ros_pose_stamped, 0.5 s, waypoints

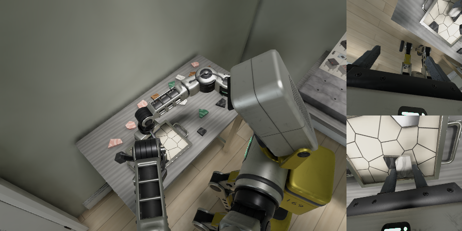R 500 13 862, 0 0 -100, 26 97 0, 38. L 340 218 1081, 0 0 -100, 0 -100 0, 110. Base. Camera 179 394 1766, 26 -51 -82, -89 -46 0
right_pose: {position: {x: 0.5002, y: 0.0131, z: 0.8623}, orientation: {x: -0.129, y: -0.992, z: 0.000, w: 0.001}}
right_gripper: {position: 0.0376}
left_pose: {position: {x: 0.3396, y: 0.2183, z: 1.0812}, orientation: {x: 1.000, y: 0.001, z: 0.000, w: 0.000}}
left_gripper: {position: 0.1100}
base: {forward: 0.0000, left: 0.0000, turn_left: 0.000}

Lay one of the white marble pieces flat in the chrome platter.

right_pose: {position: {x: 0.5049, y: 0.0280, z: 0.8563}, orientation: {x: -0.047, y: -0.999, z: 0.000, w: 0.001}}
right_gripper: {position: 0.0277}
left_pose: {position: {x: 0.3396, y: 0.2182, z: 1.0811}, orientation: {x: 1.000, y: 0.001, z: 0.000, w: 0.000}}
